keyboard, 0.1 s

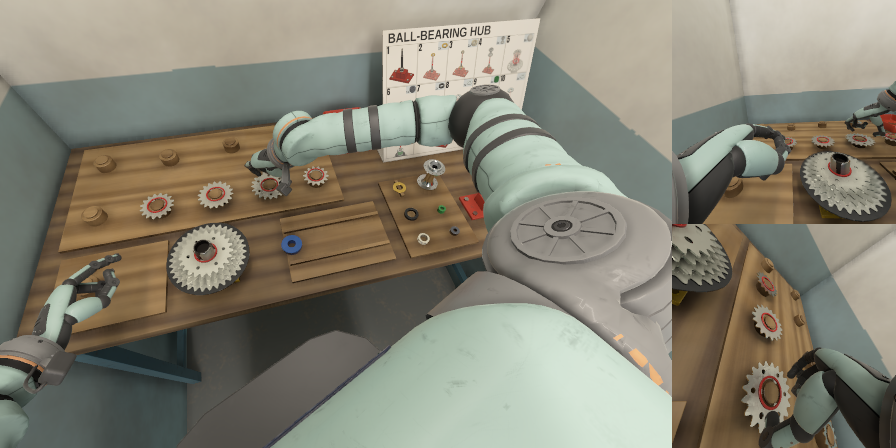R -125 525 448, 7 99 15, -91 1 42, 32, tips 13 9 91, 13 70 92, 5 37 62. L -295 441 152, 47 70 53, 61 18 -77, 0, tips 28 -65 80, 24 -92 102, 4 -34 54. Base. Camera 578, 4 84 54, 100 -5 0

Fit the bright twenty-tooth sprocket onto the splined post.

R> d1 r1 s1 i2 q4 l1 x1
